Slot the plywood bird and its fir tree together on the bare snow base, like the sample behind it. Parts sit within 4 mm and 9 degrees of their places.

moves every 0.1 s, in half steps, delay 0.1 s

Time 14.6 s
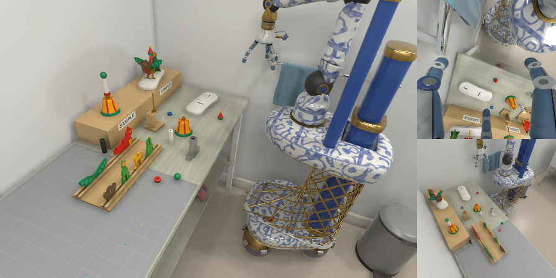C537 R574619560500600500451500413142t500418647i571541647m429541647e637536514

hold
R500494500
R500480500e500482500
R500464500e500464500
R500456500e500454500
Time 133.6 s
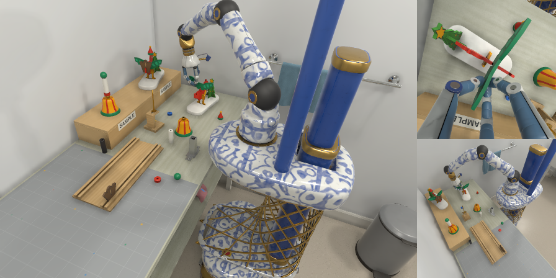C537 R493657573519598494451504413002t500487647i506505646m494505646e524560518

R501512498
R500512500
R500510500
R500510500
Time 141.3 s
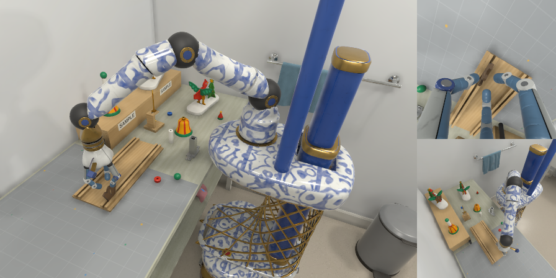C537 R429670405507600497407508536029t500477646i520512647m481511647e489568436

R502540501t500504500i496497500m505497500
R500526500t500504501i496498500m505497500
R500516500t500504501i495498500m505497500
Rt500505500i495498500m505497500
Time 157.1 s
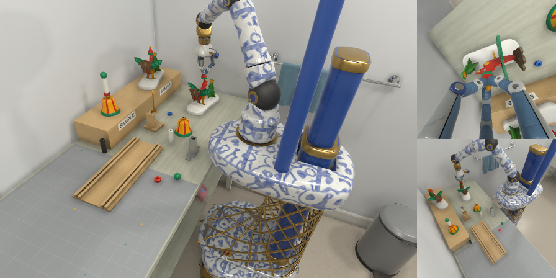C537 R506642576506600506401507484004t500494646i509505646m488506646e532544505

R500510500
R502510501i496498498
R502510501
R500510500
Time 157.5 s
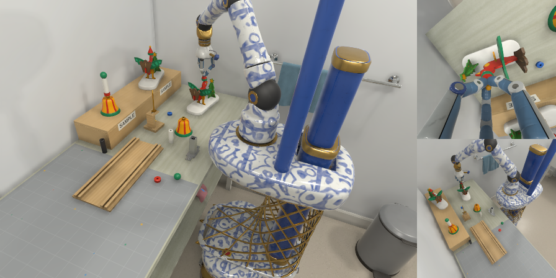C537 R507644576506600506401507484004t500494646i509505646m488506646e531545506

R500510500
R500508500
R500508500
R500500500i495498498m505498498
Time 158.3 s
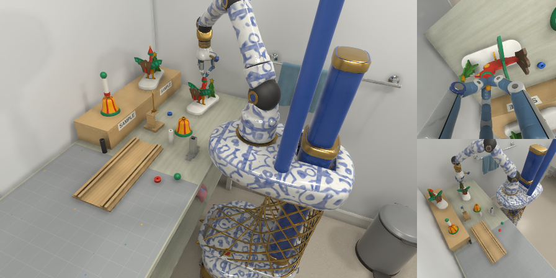C537 R507646576506600506401507484003t500494646i509504646m488506646e530546506

hold
Rt500502499i497499498m503499499
Rt500501500i499500500m501500500
Rt500499500i501500500m499500500
Rt500498500i502501500m499501500
Rt500497500m498501500
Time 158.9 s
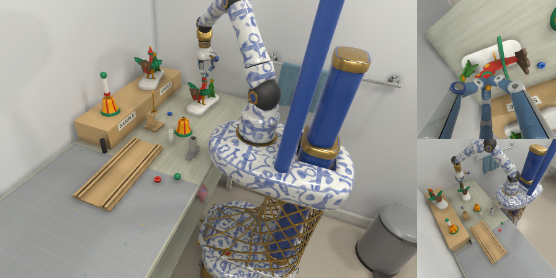C537 R507646576506600506401507484004t500494646i509504646m488506646e530546506

Rt500497500i503502500m498502500
Rt500490500i506504500m493505500
R500498500t500490500i506504500
Ri505504501m496503501
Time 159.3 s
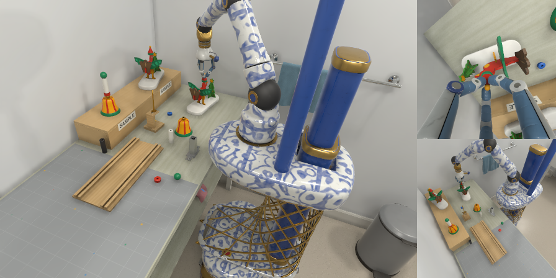C537 R507646576506600506401507484012t500489646i512506646m485508646e530546506

Rt500496501m500500501
Rm502499501
Rm502499500
hold
hold
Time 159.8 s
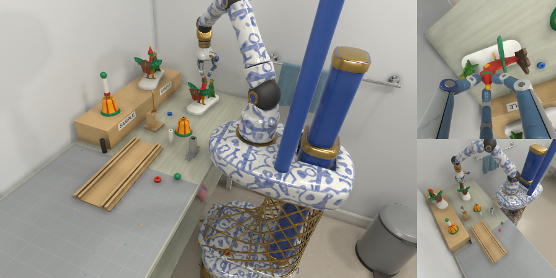C537 R507646576506600506401507484024t500480647i517510647m482510647e530546506

R498490499t500496500i503502500m497502500
R499474497t500490500i508505500m492505500
R499452494t500485500i513508500m487507500
R501434488t500483500i516509500m485509500
R508428477t500482500i517510500m484509500
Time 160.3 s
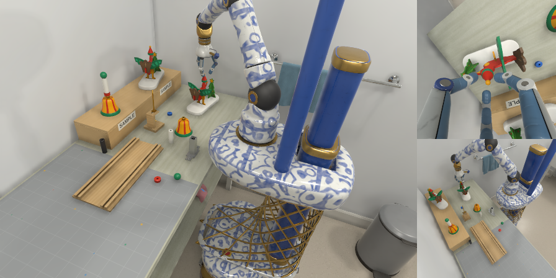C537 R507641575506600506401507484039t500471647i523513647m476514647e531544504

R518432466t500485500i514508500m486508500
R523450462
R525470463498500499500
R518486473
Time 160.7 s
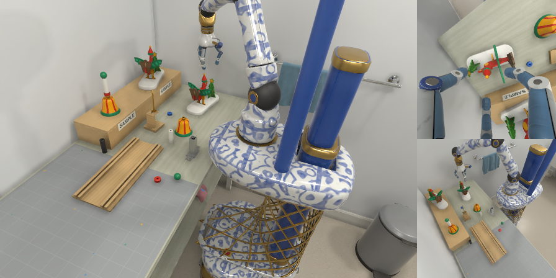C537 R509628570506600507401506484075t500454647i539523647m461522647e536537495

R511492483
R504496493
R502498497
hold
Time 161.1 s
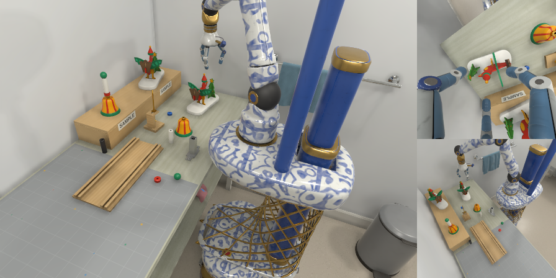C537 R513625565506600506401507484081t500451647i542524647m458524647e539534492

hold
hold
hold
hold
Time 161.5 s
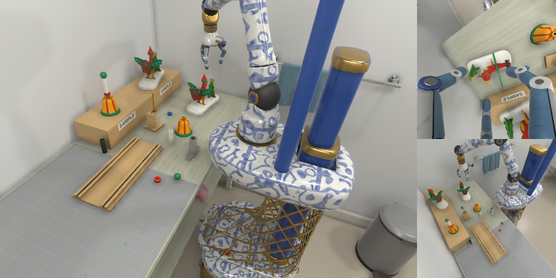C537 R513625565506600506402507484081t500451647i542524647m458524647e539534491

hold
hold
hold
hold
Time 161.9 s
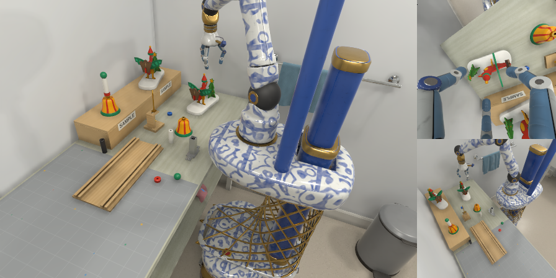C537 R513625565506600506402507484081t500451647i542524647m458524647e539534492

done
